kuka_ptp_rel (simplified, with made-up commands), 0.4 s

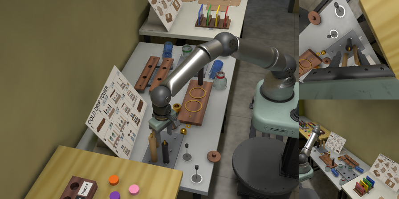R joints -33 52 34 58 -27 77 -88, 481 496 186, 0 0 -100, 50 87 0, 52. Torso joints 419. Camera 178 1348 1217, 28 -69 -67, -95 -30 -8

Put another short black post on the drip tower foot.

PTP_REL {A1 0.10, A2 0.54, A3 -0.26, A4 1.14, A5 -0.22, A6 -1.59, A7 0.30}
